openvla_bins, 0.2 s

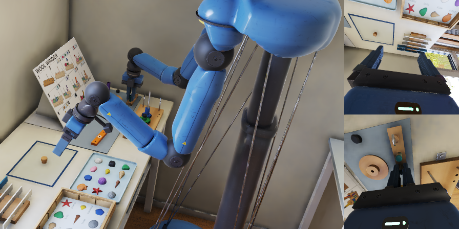R -204 -87 2143, -15 85 50, 97 23 -10, 12. L -343 90 1391, -55 67 50, -20 47 -86, 94. Base. Camera 1071, 15 -85 -50

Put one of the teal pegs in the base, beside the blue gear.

133 111 118 128 130 129 0 128 128 128 128 128 128 255 128 128 128
